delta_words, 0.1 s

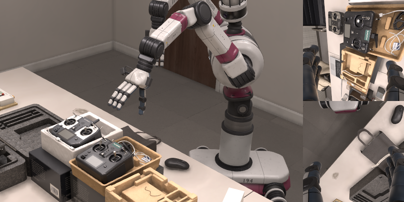R 49 844 2199, 0 100 0, -1 0 -100, 126, tips 0 -75 145, 23 74 147, 0 74 147, -23 74 147. L -59 828 1644, -34 87 -35, 62 48 62, 126, tips 0 76 145, 23 -74 147, 0 -74 147, -23 -74 147. Camera 1248, 1 44 90, 100 -3 0

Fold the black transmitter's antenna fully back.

done
